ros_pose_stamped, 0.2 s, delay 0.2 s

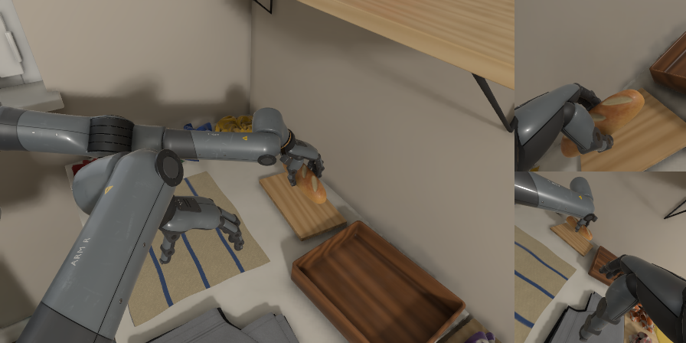R 473 -143 247, 0 0 -100, 99 11 0, 96, tips 17 -13 122, 29 106 123, 6 107 125, -18 107 121. L 826 92 102, 5 0 -100, -100 -4 -5, 49, tips 16 -15 123, 27 -80 125, 6 -80 124, -16 -80 121. Camera 405 -538 740, 31 70 -64, 92 -38 3
right_pose: {position: {x: 0.4728, y: -0.1427, z: 0.2468}, orientation: {x: 0.667, y: 0.745, z: 0.001, w: 0.002}}
right_gripper: {position: 0.0960}
right_thumb: {thumb_x: 0.0169, thumb_y: -0.0127, thumb_z: 0.1219}
right_index: {index_x: 0.0291, index_y: 0.1060, index_z: 0.1235}
right_middle: {middle_x: 0.0056, middle_y: 0.1070, middle_z: 0.1246}
right_ring: {ring_x: -0.0180, ring_y: 0.1068, ring_z: 0.1211}
left_pose: {position: {x: 0.8263, y: 0.0916, z: 0.1017}, orientation: {x: -0.722, y: 0.691, z: -0.020, w: 0.017}}
left_gripper: {position: 0.0487}
left_thumb: {thumb_x: 0.0165, thumb_y: -0.0146, thumb_z: 0.1233}
left_index: {index_x: 0.0265, index_y: -0.0795, index_z: 0.1246}
left_middle: {middle_x: 0.0056, middle_y: -0.0801, middle_z: 0.1243}
left_ring: {ring_x: -0.0156, ring_y: -0.0804, ring_z: 0.1206}

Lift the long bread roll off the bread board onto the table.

right_pose: {position: {x: 0.4725, y: -0.1429, z: 0.2828}, orientation: {x: 0.667, y: 0.745, z: 0.001, w: 0.002}}
right_index: {index_x: 0.0291, index_y: 0.1059, index_z: 0.1235}
left_pose: {position: {x: 0.8266, y: 0.0924, z: 0.1378}, orientation: {x: -0.722, y: 0.691, z: -0.020, w: 0.018}}
left_gripper: {position: 0.0334}
left_thumb: {thumb_x: 0.0168, thumb_y: -0.0243, thumb_z: 0.1219}
left_index: {index_x: 0.0266, index_y: -0.0743, index_z: 0.1239}
left_middle: {middle_x: 0.0056, middle_y: -0.0768, middle_z: 0.1237}
left_ring: {ring_x: -0.0156, ring_y: -0.0791, ring_z: 0.1203}
